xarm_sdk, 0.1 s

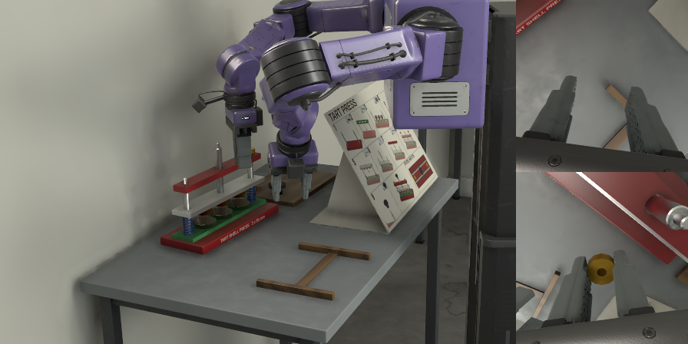R 439 -51 176, -1 -1 -100, 32 -95 1, 25. L 332 39 134, 9 -41 -91, -98 -22 0, 50. Base. Camera 234 1738 723, 9 -95 -30, -100 -8 -4
right.set_servo_cartesian([439.1, -51.3, 175.9, 179.6, 0.5, 18.7])
right.set_gripper_position(227)
left.set_servo_cartesian([331.9, 39.2, 134.2, -179.9, -25.0, -77.5])
left.set_gripper_position(451)
base.move(0.0, 0.0, 0.0)

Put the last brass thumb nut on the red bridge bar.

right.set_servo_cartesian([501.7, -14.2, 198.7, 179.9, -0.2, 29.6])
right.set_gripper_position(0)
left.set_servo_cartesian([331.9, 39.3, 134.1, -179.9, -25.0, -77.5])
